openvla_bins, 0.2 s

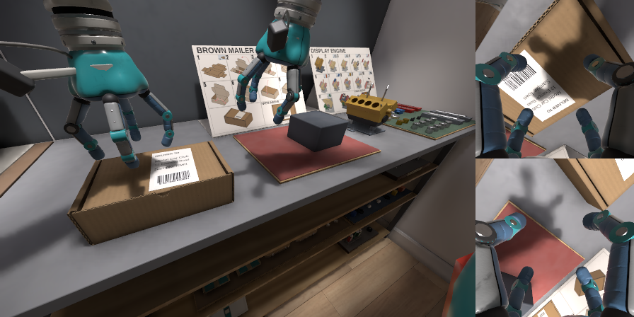R 51 -100 329, -23 78 58, -39 -62 68, 79, tips 0 -47 123, 46 0 123, 0 46 123, -46 0 124. L -162 -20 270, 2 85 52, -91 23 -34, 79, tips 0 47 123, 46 0 124, 0 -46 123, -46 0 123. Base. Head -35 31. Camera 247, 0 -85 -52

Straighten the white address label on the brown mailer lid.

128 128 128 128 128 128 161 128 128 128 128 128 128 128 128 128 128 128 128 102 124 108 130 126 131 162 128 128 128 128 128 128 128 128 128 128 128 128 128 128 128 128 128
